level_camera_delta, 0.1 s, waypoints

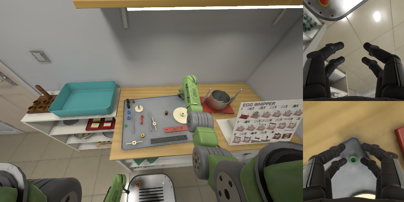R 287 685 625, 15 93 34, 92 0 -40, 32, tips 18 -24 147, 18 24 147, -18 24 147, -18 -24 146. L -262 1073 3, -23 97 -11, -45 -21 -87, 40, tips 18 28 147, 18 -28 147, -18 -28 147, -18 28 147. Base. Camera 1582, 0 77 64, 100 0 0

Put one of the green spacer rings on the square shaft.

R499511500500500500500t500500500i500500500m500500500r500500500 L500500500500500500499i500500500m500500500r500501500 B500500500
